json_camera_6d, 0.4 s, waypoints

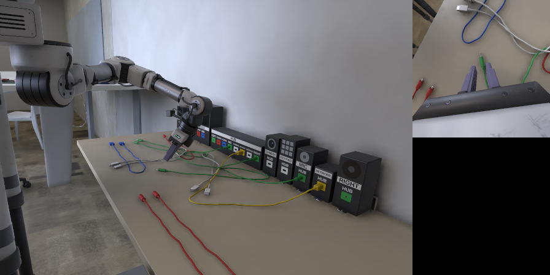R -137 68 957, -53 78 32, 24 -23 94, 22. Base. Camera 380, 4 -97 -25
{"arm": {"position": [-0.137, 0.068, 0.957], "rotation": [-0.812, -0.580, 0.069, 0.242, -0.226, 0.943], "gripper": 0.022}, "base": [0.000, 0.000, 0.000]}

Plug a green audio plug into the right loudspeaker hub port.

{"arm": {"position": [-0.157, 0.114, 0.975], "rotation": [-0.821, -0.568, 0.060, 0.234, -0.239, 0.942], "gripper": 0.022}, "base": [0.000, 0.000, 0.000]}
